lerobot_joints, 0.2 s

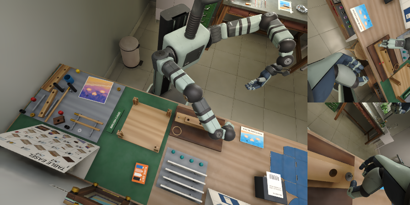R joints 109 4 7 50 -51 -52 -57, 586 -74 62, 2 0 -100, -13 99 0, 22, tips 13 15 91, 13 64 91, 5 37 62, -8 34 55. L joints 130 50 64 95 55 -52 33, 474 141 244, -32 -91 -27, -39 -14 91, 20, tips 12 -23 105, 18 -55 105, 3 -55 105, -10 -56 102. Torso joints 647. Base. Camera 526 -590 962, -33 26 -91, 55 83 3
{"right_j1.pos": 108.8, "right_j2.pos": 4.4, "right_j3.pos": 6.7, "right_j4.pos": 50.2, "right_j5.pos": -51.3, "right_j6.pos": -52.0, "right_j7.pos": -56.6, "right_grip.pos": 28, "right_thumb_x.pos": 13.4, "right_thumb_y.pos": 15.4, "right_thumb_z.pos": 90.9, "right_index_x.pos": 13.4, "right_index_y.pos": 63.7, "right_index_z.pos": 91.4, "right_middle_x.pos": 5.0, "right_middle_y.pos": 36.8, "right_middle_z.pos": 61.8, "right_ring_x.pos": -8.5, "right_ring_y.pos": 33.6, "right_ring_z.pos": 55.1, "left_j1.pos": 129.8, "left_j2.pos": 49.7, "left_j3.pos": 63.7, "left_j4.pos": 94.5, "left_j5.pos": 55.5, "left_j6.pos": -52.1, "left_j7.pos": 32.8, "left_grip.pos": 24, "left_thumb_x.pos": 12.4, "left_thumb_y.pos": -23.2, "left_thumb_z.pos": 104.5, "left_index_x.pos": 17.6, "left_index_y.pos": -55.4, "left_index_z.pos": 105.1, "left_middle_x.pos": 3.5, "left_middle_y.pos": -55.3, "left_middle_z.pos": 104.8, "left_ring_x.pos": -10.4, "left_ring_y.pos": -55.9, "left_ring_z.pos": 102.2, "t1.pos": 646.8, "forward.pos": 0.0, "left.pos": 0.0, "turn_left.pos": 0.0}

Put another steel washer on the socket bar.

{"right_j1.pos": 117.6, "right_j2.pos": 5.7, "right_j3.pos": 1.3, "right_j4.pos": 61.4, "right_j5.pos": -52.4, "right_j6.pos": -46.3, "right_j7.pos": -55.1, "right_grip.pos": 27, "right_thumb_x.pos": 13.4, "right_thumb_y.pos": 15.5, "right_thumb_z.pos": 90.9, "right_index_x.pos": 13.3, "right_index_y.pos": 63.8, "right_index_z.pos": 91.4, "right_middle_x.pos": 5.1, "right_middle_y.pos": 36.8, "right_middle_z.pos": 61.9, "right_ring_x.pos": -8.5, "right_ring_y.pos": 33.6, "right_ring_z.pos": 55.1, "left_j1.pos": 129.8, "left_j2.pos": 49.7, "left_j3.pos": 63.8, "left_j4.pos": 94.6, "left_j5.pos": 55.5, "left_j6.pos": -52.0, "left_j7.pos": 32.8, "left_grip.pos": 24, "left_thumb_x.pos": 12.3, "left_thumb_y.pos": -23.2, "left_thumb_z.pos": 104.5, "left_index_x.pos": 17.6, "left_index_y.pos": -55.6, "left_index_z.pos": 105.1, "left_middle_x.pos": 3.5, "left_middle_y.pos": -54.7, "left_middle_z.pos": 104.9, "left_ring_x.pos": -10.5, "left_ring_y.pos": -55.7, "left_ring_z.pos": 102.2, "t1.pos": 646.8, "forward.pos": 0.0, "left.pos": 0.0, "turn_left.pos": 0.0}
